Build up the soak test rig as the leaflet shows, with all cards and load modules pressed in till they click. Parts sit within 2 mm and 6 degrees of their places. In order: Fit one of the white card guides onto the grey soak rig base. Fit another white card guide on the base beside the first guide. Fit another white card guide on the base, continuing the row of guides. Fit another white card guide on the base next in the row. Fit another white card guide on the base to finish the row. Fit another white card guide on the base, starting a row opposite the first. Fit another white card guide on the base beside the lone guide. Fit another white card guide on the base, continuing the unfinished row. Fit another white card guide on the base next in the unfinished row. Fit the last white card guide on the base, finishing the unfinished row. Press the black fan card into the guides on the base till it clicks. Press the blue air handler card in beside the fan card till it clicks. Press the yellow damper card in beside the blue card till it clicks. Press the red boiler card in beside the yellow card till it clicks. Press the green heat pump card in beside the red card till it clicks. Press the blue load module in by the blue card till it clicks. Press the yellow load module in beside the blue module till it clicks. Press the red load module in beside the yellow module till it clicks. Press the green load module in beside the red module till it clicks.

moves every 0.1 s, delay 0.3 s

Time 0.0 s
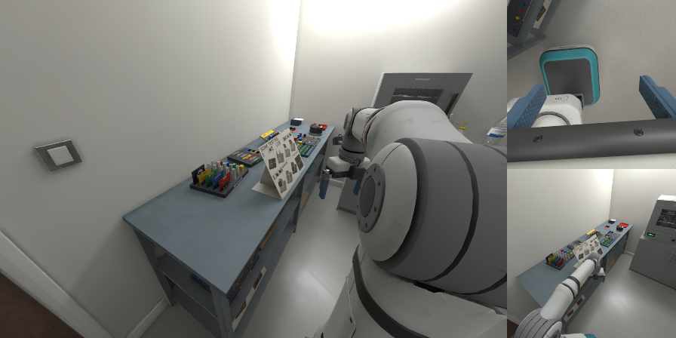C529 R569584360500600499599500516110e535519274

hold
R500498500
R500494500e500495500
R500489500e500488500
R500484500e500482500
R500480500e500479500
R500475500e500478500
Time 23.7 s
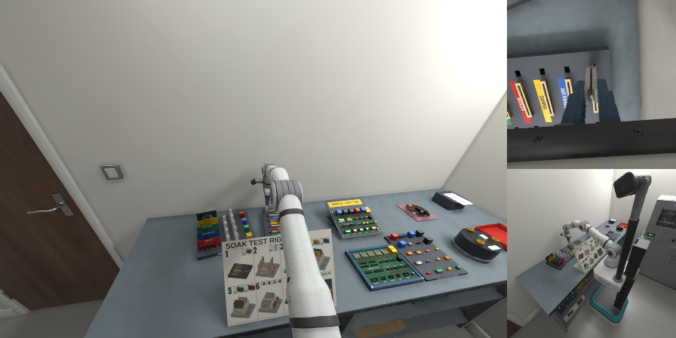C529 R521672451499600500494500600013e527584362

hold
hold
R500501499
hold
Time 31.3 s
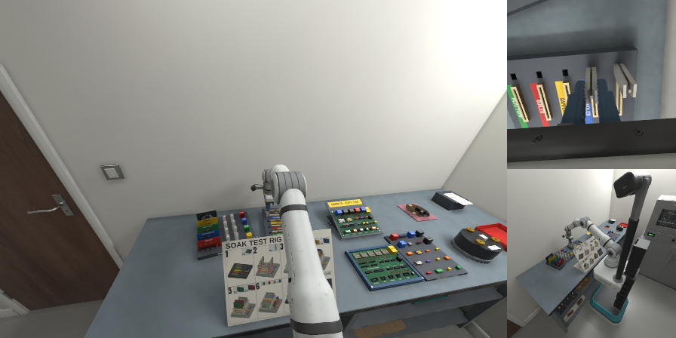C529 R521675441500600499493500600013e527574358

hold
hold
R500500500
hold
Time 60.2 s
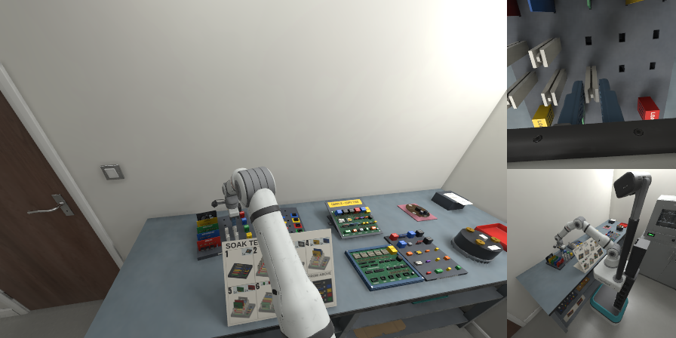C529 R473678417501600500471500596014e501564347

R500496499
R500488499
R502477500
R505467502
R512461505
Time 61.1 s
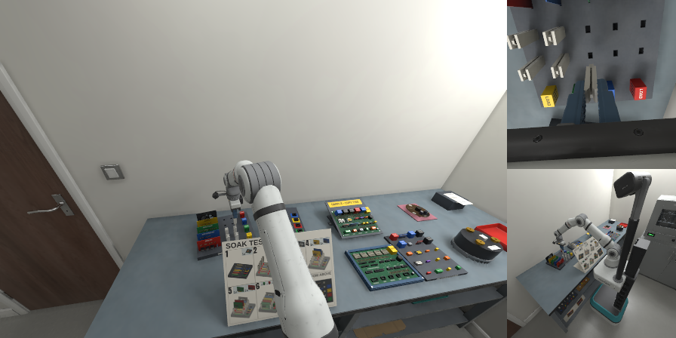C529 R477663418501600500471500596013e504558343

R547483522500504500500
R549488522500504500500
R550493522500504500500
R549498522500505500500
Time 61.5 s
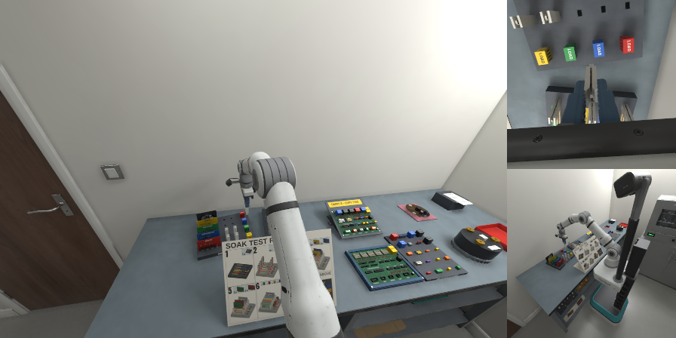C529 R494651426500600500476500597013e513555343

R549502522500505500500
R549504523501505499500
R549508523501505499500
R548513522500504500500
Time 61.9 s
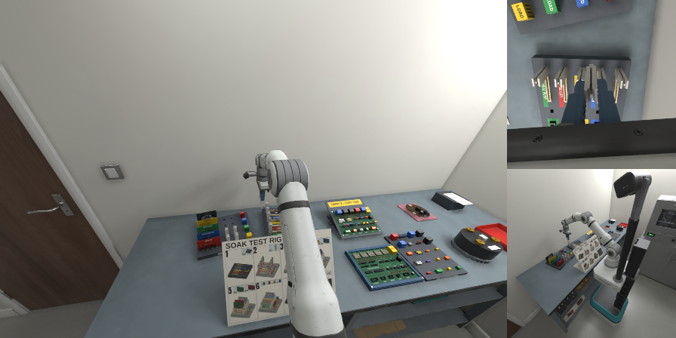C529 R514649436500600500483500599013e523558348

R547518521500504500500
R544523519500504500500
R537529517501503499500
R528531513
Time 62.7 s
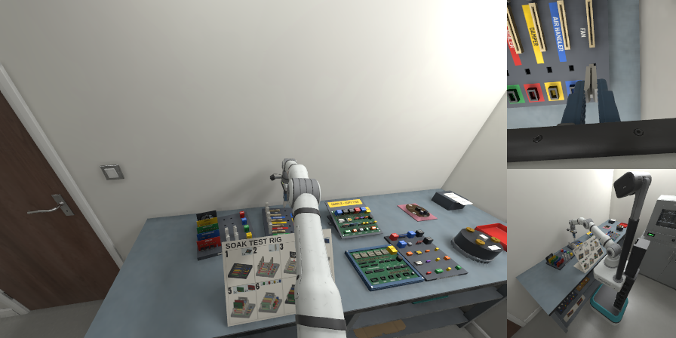C529 R549667452500600500493500600013e541584362

hold
hold
R500503500
R501506500499500499500
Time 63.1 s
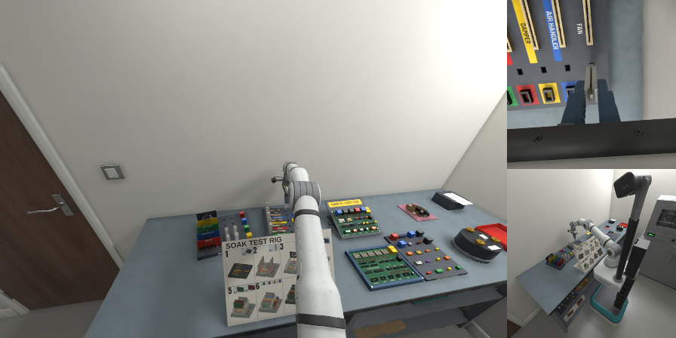C529 R550669453500600500493500600013e542586363

R501508500
R500508500
R500509500
R500511500
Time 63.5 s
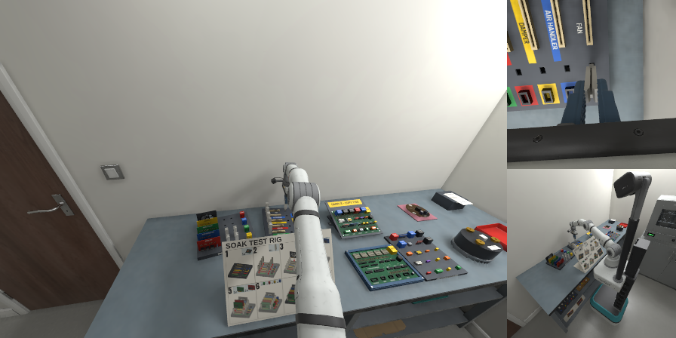C529 R550671453501600499493501600013e541588363

R500511500
R500508500
R500504499
hold
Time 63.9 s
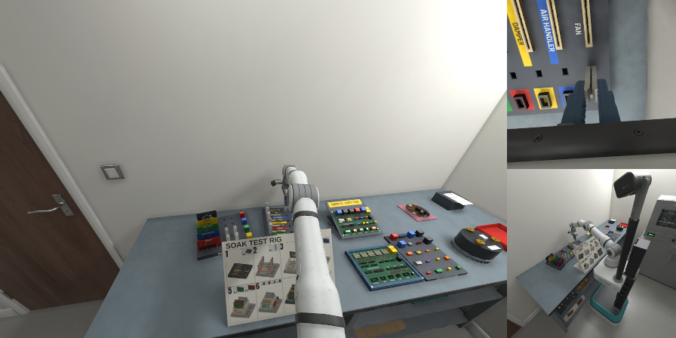C529 R550675453501600499493501600013e541589364

hold
R500502500499500500513
hold
hold
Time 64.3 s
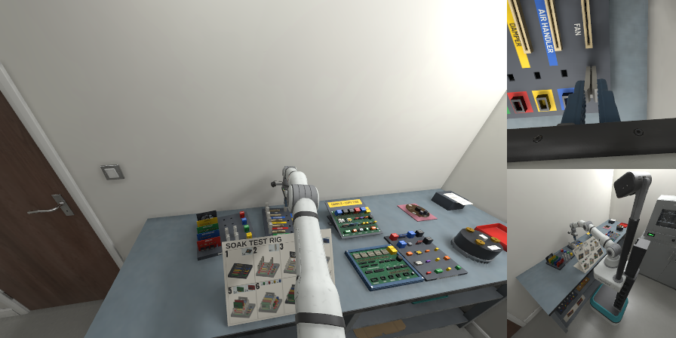C529 R550676453501600500493500600013e541590364

hold
R500497499
R500487499
R498477499
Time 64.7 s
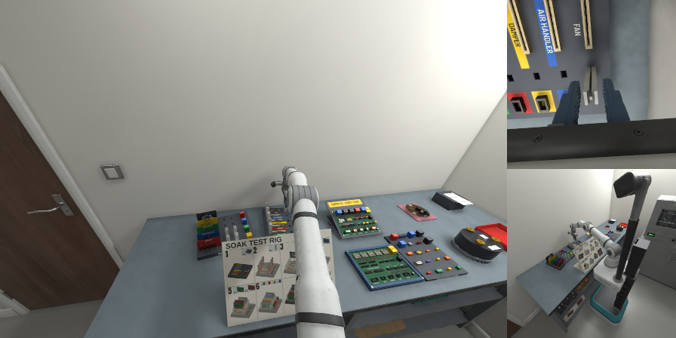C529 R550676453501600499493501600026e541591365

R491476494
R481481488500499500500
R468487481500498500500
R459490476500497500500
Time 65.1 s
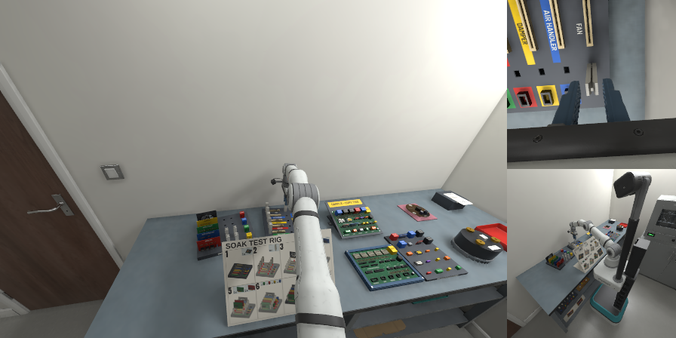C529 R549669452501600499493501600026e540586363

R454493474500497500500
R454495473500496501500
R454497473500496501500
R454497472500496500500
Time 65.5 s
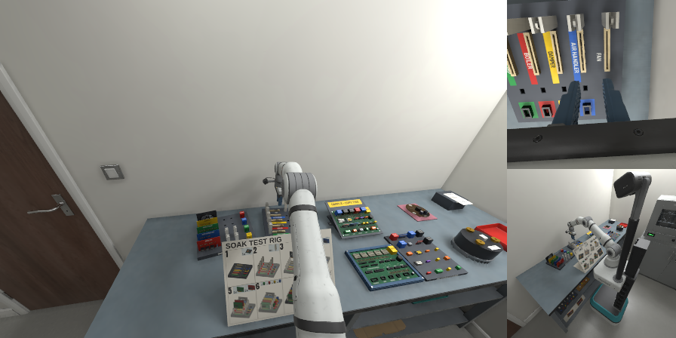C529 R536665444501600499490501599026e535575359

R453498472500496500500
R453499473500496500500
R454500473500496501500
R454500473500496501500
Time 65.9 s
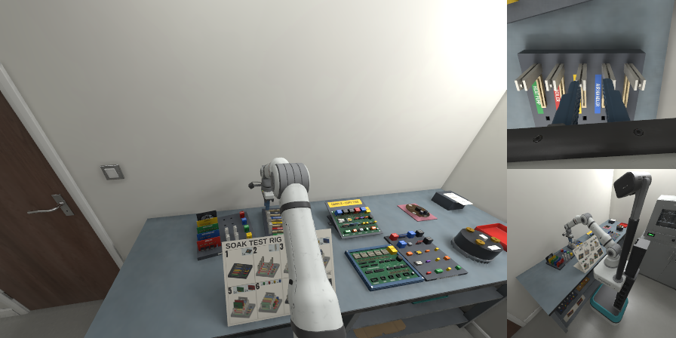C529 R516664432501600500484500599026e525563351

R454500473500496500500
R453501473500496500500
R453503473499496501500
R454504473499497501500
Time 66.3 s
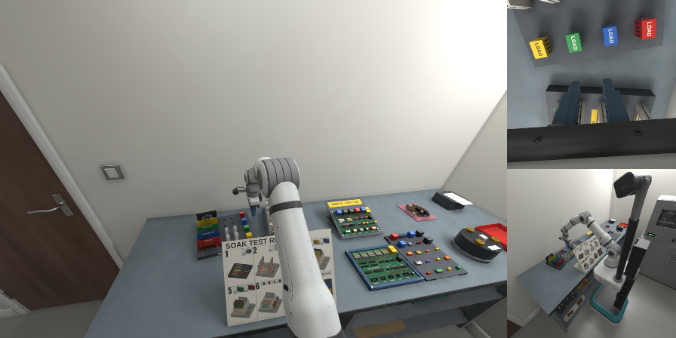C529 R497664421501600501478500598026e516556345

R456506474500497500500
R459507475500497500500
R469507481
R481507488500499501500
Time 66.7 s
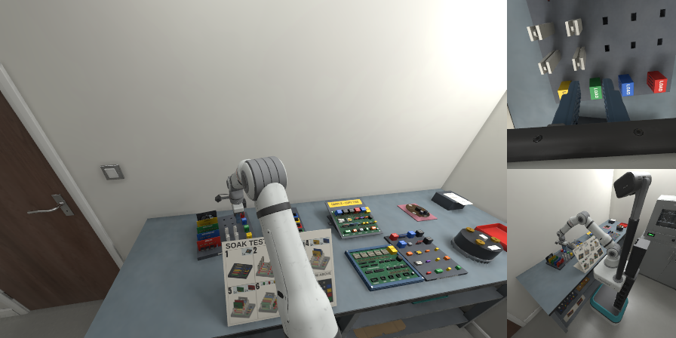C529 R477665410500600500473500596026e506553339

R491505495
hold
R500500500
hold
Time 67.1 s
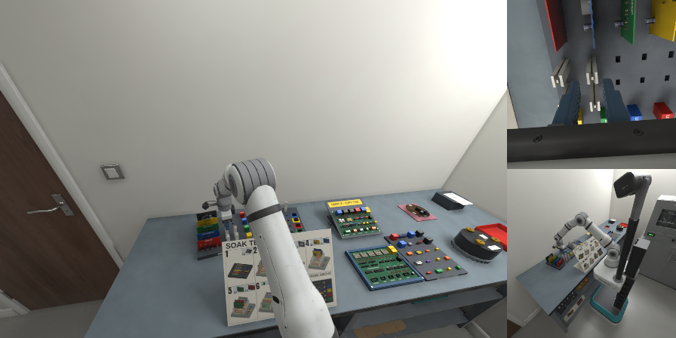C529 R466669403500600500471500596026e499553336

R500501500
R500508500
R500516501499499499500
R500520501
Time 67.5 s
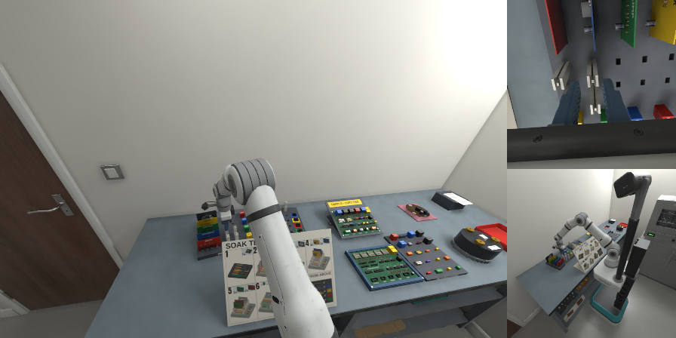C529 R466669403500600500471500596026e499553336

R499518501500500500500
R500512499
R500506499
R500502500
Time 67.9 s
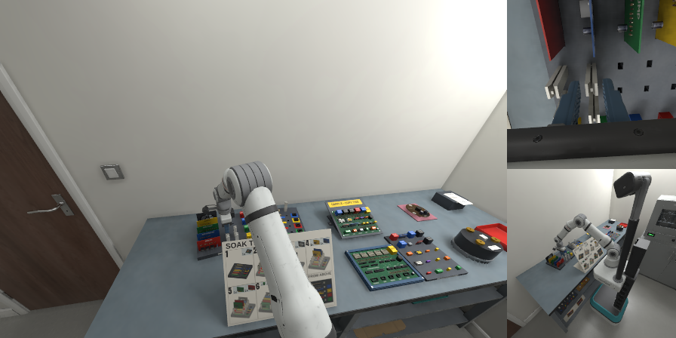C529 R466675403501600499470501595026e498556339

hold
R500500500500500500474
hold
hold
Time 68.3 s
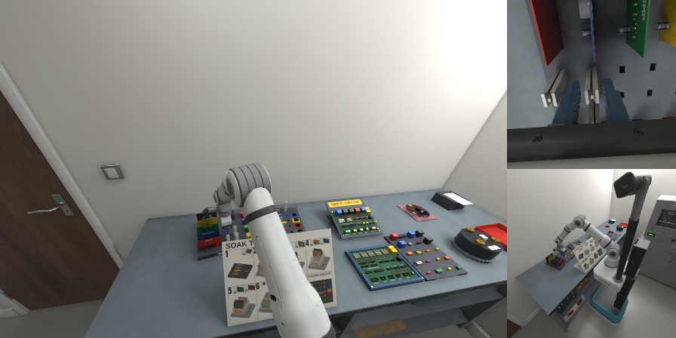C529 R466678403500600500470500595026e497558340

hold
hold
hold
R500498500
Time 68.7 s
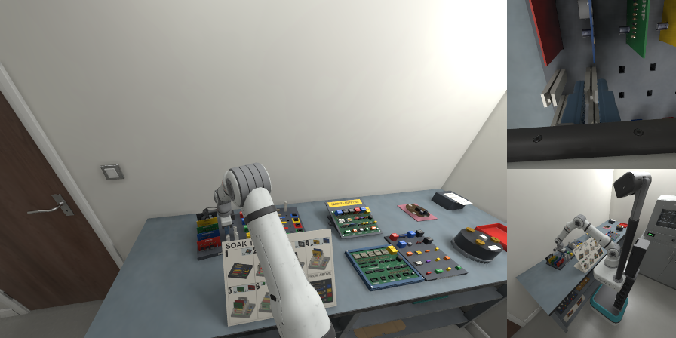C529 R466678403500600500470500595013e497558340

R501490500
R501479500
R502466500
R504457501
R511451504
R519451508500501500500
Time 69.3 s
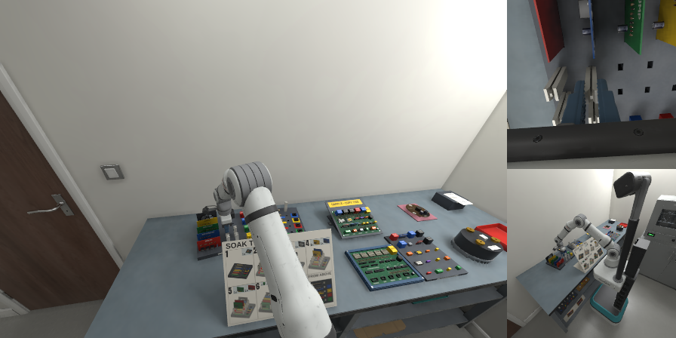C529 R466672403500600500470500595013e499554337

R529457513500502500500
R537467517500503500500
R545481521500503500500
R550493523500504500500
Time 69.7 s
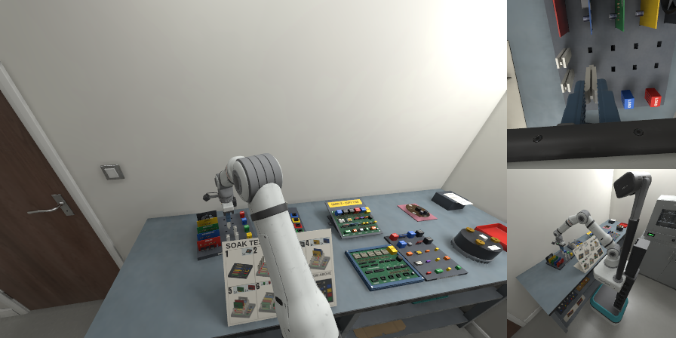C529 R470655405500600500471500596013e503547333

R552500523500504499500
R551502523500504499500
R551502524500505500500
R552504523500505500500
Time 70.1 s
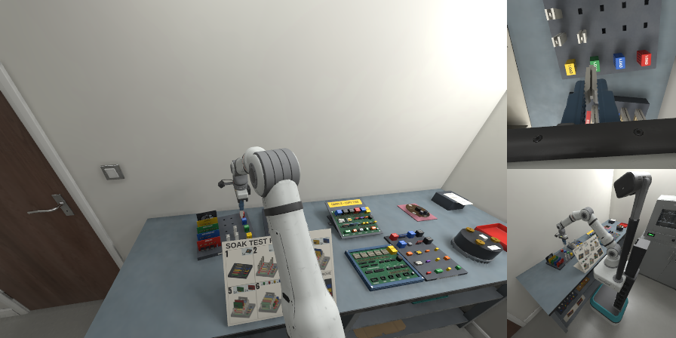C529 R490646414500600500476500597013e515546335

R552507523500504500500
R550509523501504499500
R550511523501504499500
R550514523500504500500
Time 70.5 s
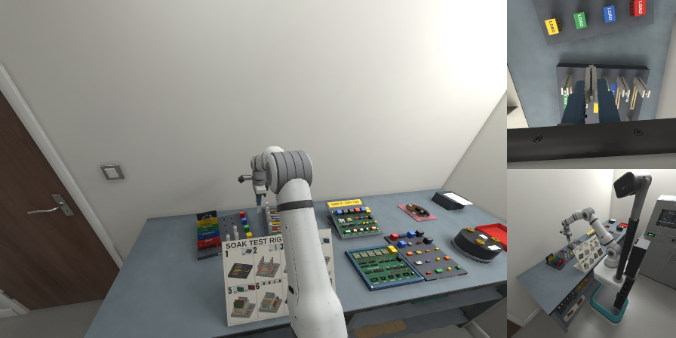C529 R512647424500600499482501598013e524551341

R549518522500504500500
R546522521501504500500
R541527519501503500500
R535531516500503500500
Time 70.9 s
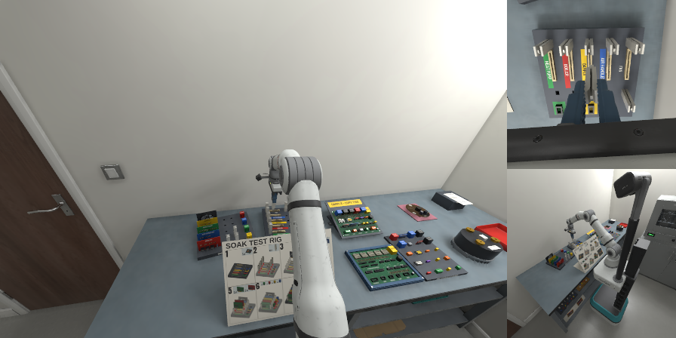C529 R530651433500600499487501599013e532557347

R523529510
R511522505
R503511501501500499500
R501504500
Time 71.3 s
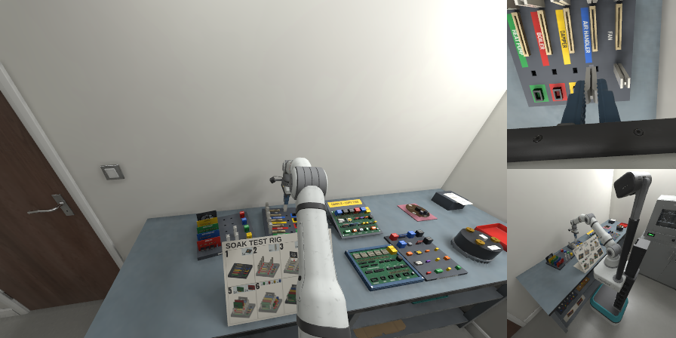C529 R548662441499600500492500600013e540569355

hold
hold
hold
hold
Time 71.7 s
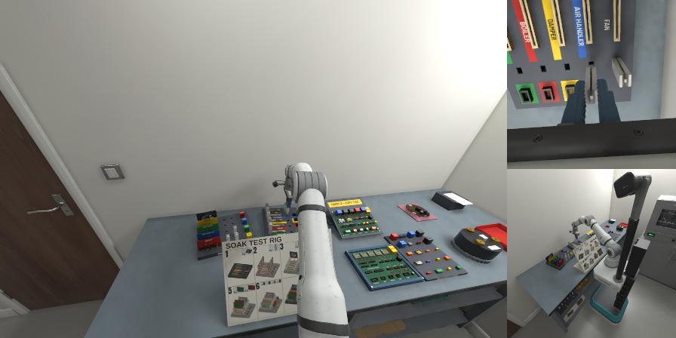C529 R551669442500600500493500600013e542573357

R499503499
R499506499499500500500
R499509499
R500509500
R500510500
R500512499
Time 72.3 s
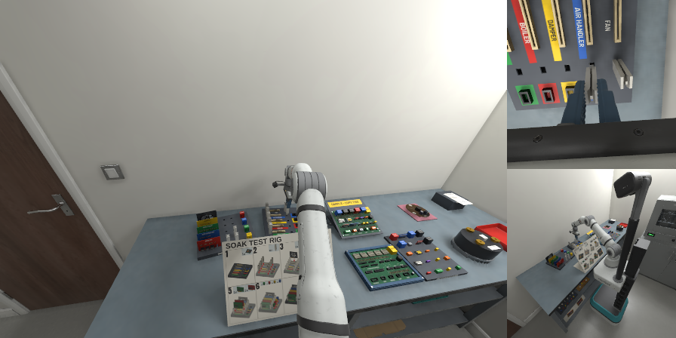C529 R551670442500600499493501600013e542574358

R500511499
R500508499
R500504499
hold
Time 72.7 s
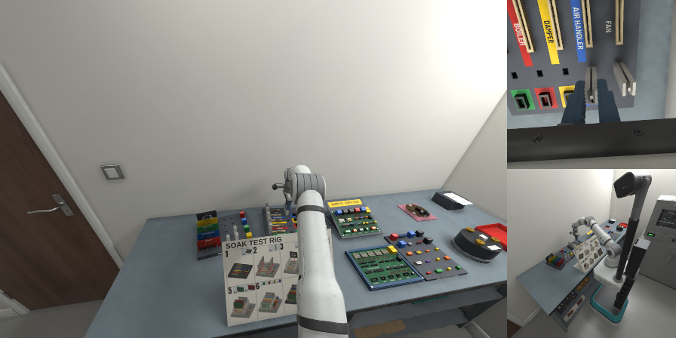C529 R551674442500600500493500600013e542576359

hold
R500501499499500500513
hold
hold
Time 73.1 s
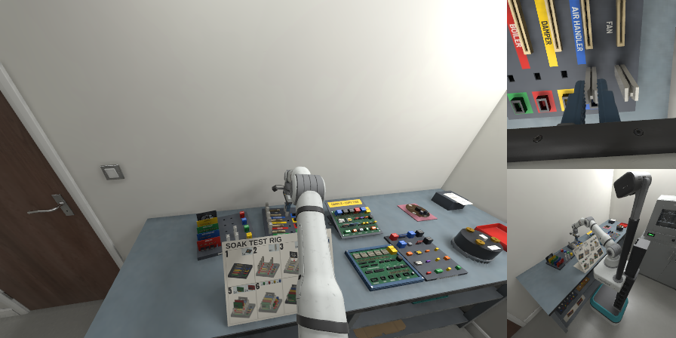C529 R551676442500600500493500600013e542577359

hold
R500492500
R500480500
R494473497
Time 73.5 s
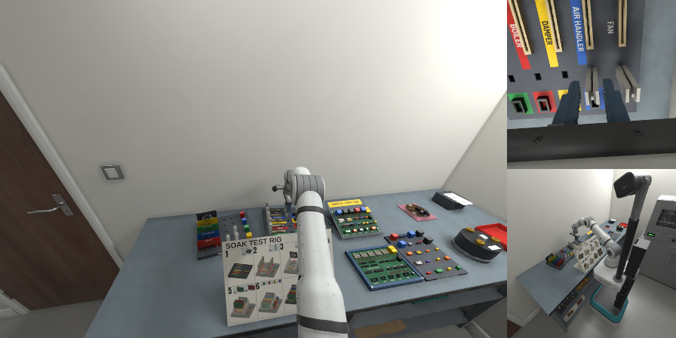C529 R551676442500600499493501600026e542577359

R482477491501499500500
R467484484500498500500
R456489479500496500500
R450492476500495500500
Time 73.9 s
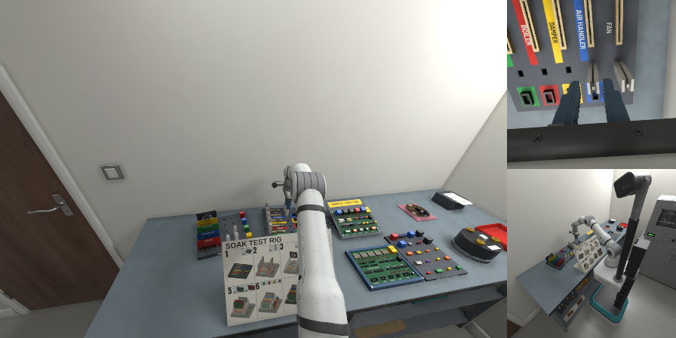C529 R547668441500600499493501600026e540571356

R448495475500495501500
R448496475500495501500
R448498475500495500500
R448499475500495500500
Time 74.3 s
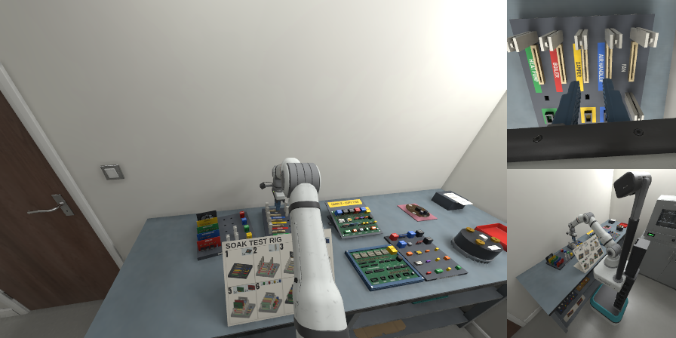C529 R531664432501600500487500599026e533563352

R448500475500495500500
R448501475500495500500
R448503475500495501500
R448505475500495501500
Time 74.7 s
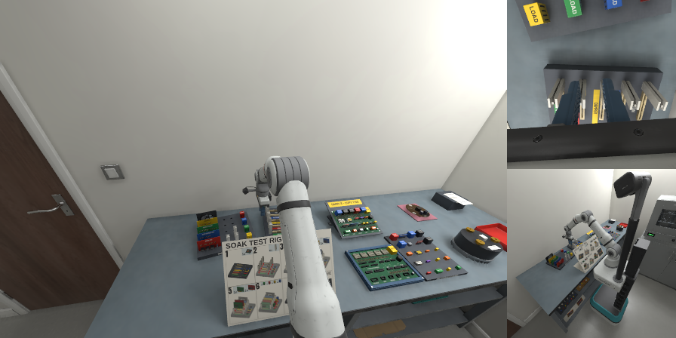C529 R509664422500600500480500598026e522555345

R450506476500496500500
R458508479499497500500
R470509486
R484508492500499501500
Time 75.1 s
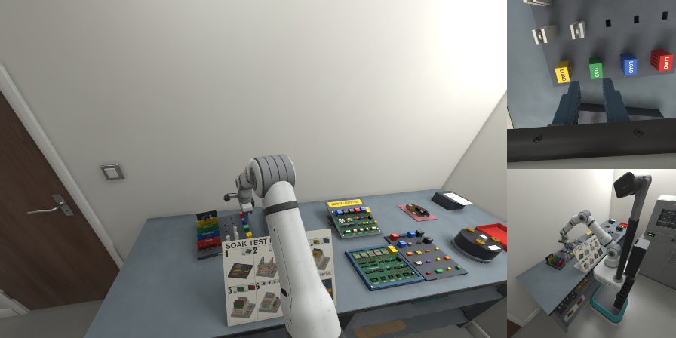C529 R487665411500600501473499596026e511552340

R494504497
hold
hold
hold
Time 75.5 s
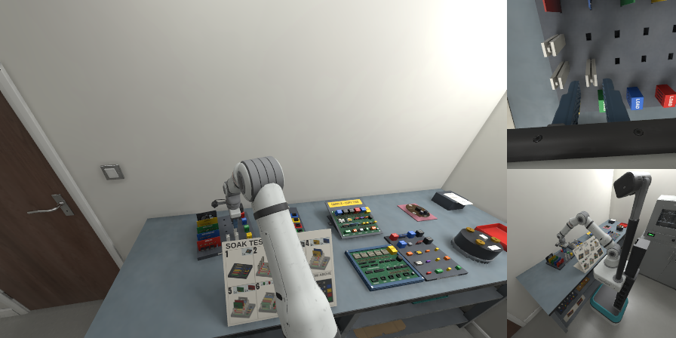C529 R476669406500600500471500596026e504552338

R500508500
R500516500
R501520500499500499500
R501518500
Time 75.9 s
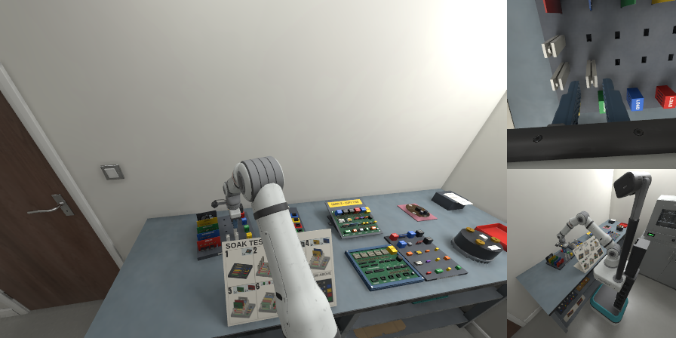C529 R476669406500600500471500596026e504552338

R500512500
R500506500
R500502500
hold
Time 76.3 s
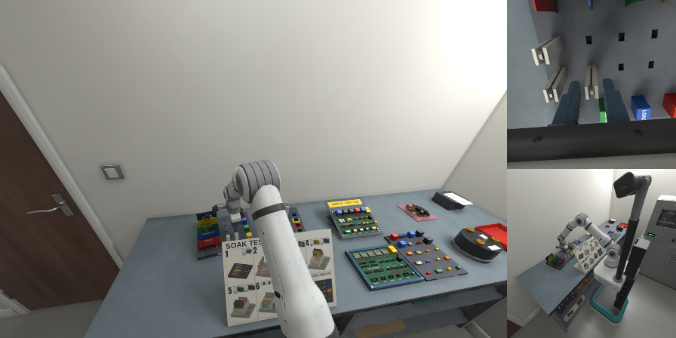C529 R476677406501600499471501596026e503556341

R500500499500500500474
hold
hold
hold
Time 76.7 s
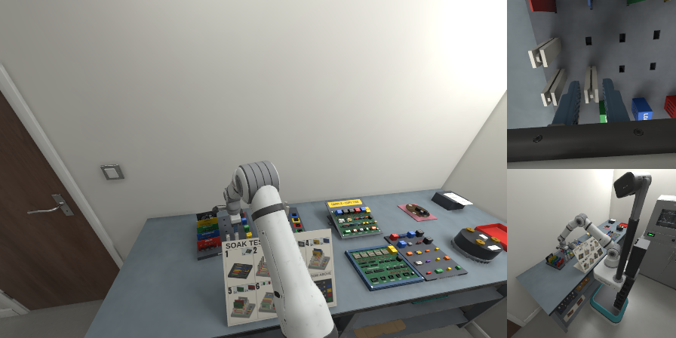C529 R476678406501600499471501596026e503557342

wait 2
R500498500
R500489500
R501478500
R505466501
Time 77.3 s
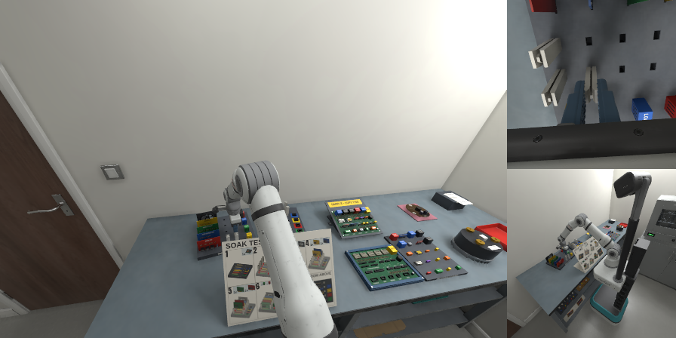C529 R476678406501600500471501596013e502557342

R511458503
R523456508500501500500
R535460512500503500500
R545468515500504500500
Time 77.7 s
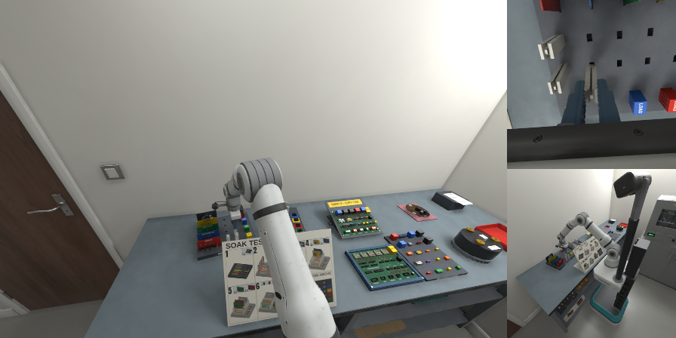C529 R477670406501600500471501596013e504553339

R550476516500504500500
R553485517500505500500
R555491519500505500500
R556496519500505500500
